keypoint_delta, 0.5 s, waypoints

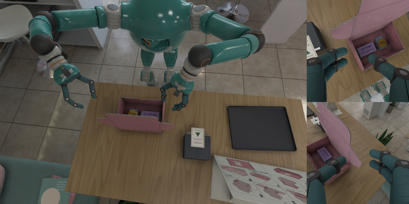R -290 590 247, 47 62 -63, -70 -17 -70, 44, tips 0 -31 145, 12 30 147, -12 30 146. L 33 659 255, -38 86 -34, -83 -16 54, 39, tips 0 29 145, 12 -28 147, -12 -28 147. Base. Camera 891, -5 93 37, 100 5 0

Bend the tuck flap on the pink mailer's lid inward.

R519494461523491522542474500t500499500m500500500 L557495470491499524470485486t500500500i500500500m500500500
